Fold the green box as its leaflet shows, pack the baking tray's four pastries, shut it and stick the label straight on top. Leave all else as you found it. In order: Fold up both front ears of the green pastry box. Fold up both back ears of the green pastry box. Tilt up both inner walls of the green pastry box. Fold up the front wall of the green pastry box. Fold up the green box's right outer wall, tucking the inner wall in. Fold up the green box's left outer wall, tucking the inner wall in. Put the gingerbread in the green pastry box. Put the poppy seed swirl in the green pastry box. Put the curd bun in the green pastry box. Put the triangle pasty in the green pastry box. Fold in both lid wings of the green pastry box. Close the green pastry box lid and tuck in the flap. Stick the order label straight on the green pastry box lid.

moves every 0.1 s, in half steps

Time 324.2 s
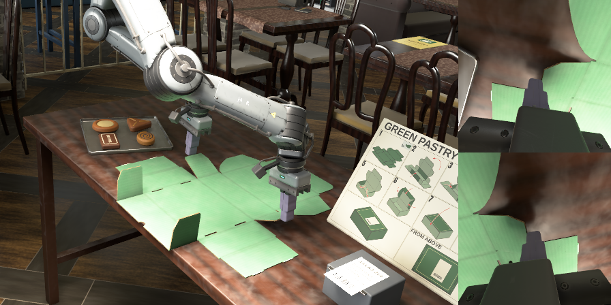C525 R552685545505600493562491422000e481587519 L486685629494600506561508421000e415601664

R514552484515500511500 L486554516486500487500
R501530503508500506500 L503532499
R488506517504500502500 L511508485497500497500
R484486515504500502500 L514484484497500497500
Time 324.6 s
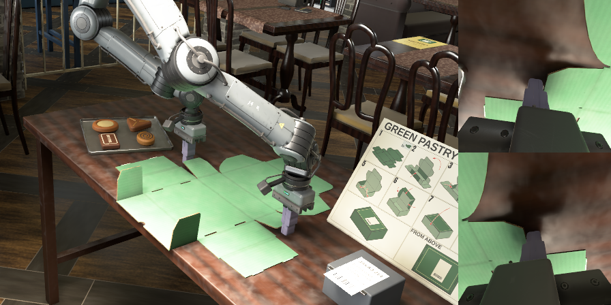C525 R552692545500600500562500421000e487585524 L486692629500600499562499421000e409600659

R489470510504500502500 L508468486496500498500
R484460517505500504500 L514456480495500496500
R479452526506500505500 L521452472494500495500
R471452535508500506500 L528452462492500494500
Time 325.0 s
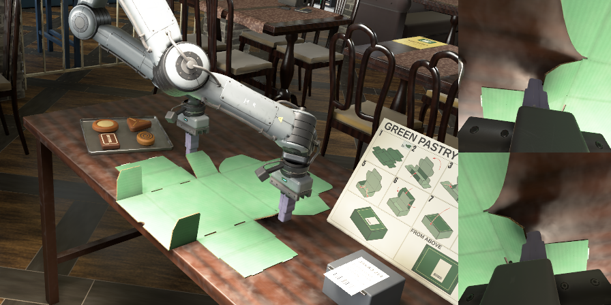C525 R549683549497600504561505421000e483587521 L489683626503600496562495421000e408600659

R466458541507500508500 L536454455492500494500
R459472551507500508500 L542468447492500494500
R455486559508500506500 L546484442492500494500
R452504557508500506500 L547504440492500494500
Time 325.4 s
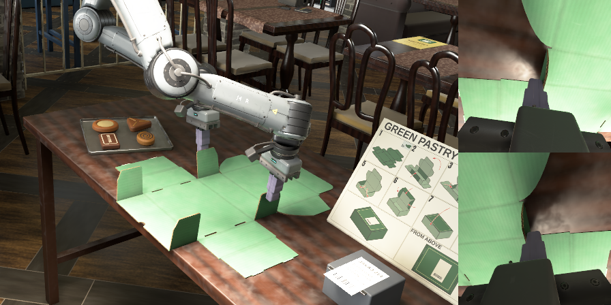C525 R541676560493599510561512422000e478590523 L498676615507599490561488422000e413600654

R452520557507500508500 L545520441493500492500e539500463
R459538551507500508500 L541536449493500492500e536498464
R464550545508500506500 L533548458492500494500e535496463
R476550529 L520550470e534496478
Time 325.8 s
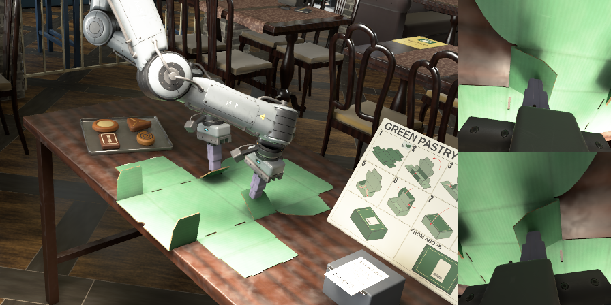C525 R532684571488598516560520423000e475593528 L507684603512598484560480423000e422600645

R485544517502500501500 L513544482e532500497
R496526509 L506526492e519500502
R499504502 L501504498
R502478496 L498478504
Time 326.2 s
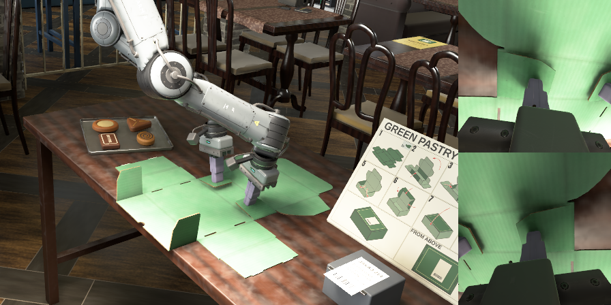C525 R530690574487598516560521423000e475593530 L508690600512598484560479423000e427600645

R503456493501500498500 L494456508501500498500
R507432481505500489500 L486432511510500492500
R506420468509500480500 L472418513519498487500
R505432452509502476500 L457430513522498486500
